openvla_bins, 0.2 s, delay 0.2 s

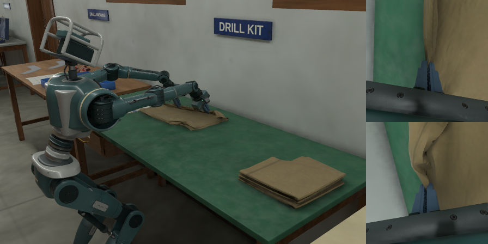R 143 -64 2126, 47 60 65, -51 78 -35, 3. L -27 -103 2240, 39 74 55, -65 65 -40, 3. Base. Camera 1519, -4 -94 -35

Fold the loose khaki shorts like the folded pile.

128 128 128 128 129 128 17 128 127 128 127 128 129 17 128 128 128
